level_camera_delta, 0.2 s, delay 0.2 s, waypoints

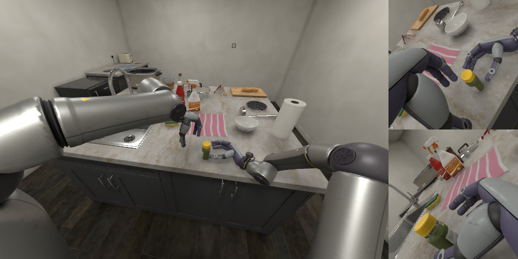R 99 487 481, -96 18 20, 20 0 98, 76, tips 17 5 137, 27 97 138, 5 98 137, -16 98 134. L -16 348 410, 1 100 0, -60 0 -80, 70, tips 17 -8 137, 26 -95 138, 6 -95 138, -11 -30 88. Camera 549, 0 59 80, 100 0 0

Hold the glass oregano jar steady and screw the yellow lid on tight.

R551467488500499501499t500500500i500500500m500500500r500500500 L492495493500496500500t501501500i500500500m500500500r500500499
